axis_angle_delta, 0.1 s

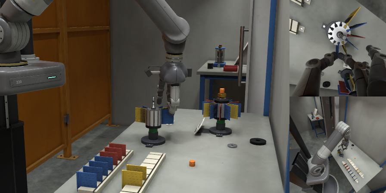R 434 414 985, -10 8 -99, -70 70 13, 0, tips 0 -11 175, 30 94 176, 0 9 177, -30 96 176. Base. Camera 1180 -692 1296, -61 77 -20, 79 62 0

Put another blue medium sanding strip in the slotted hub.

position: -0.8 0.7 0.0; rotation: 0.00 0.00 1.00 8.8; thumb: 0.0 1.5 -0.7; index: 0.0 0.0 0.0; middle: 0.0 -2.4 -1.2; ring: 0.0 0.0 0.0
base: 0.0 0.0 0.0
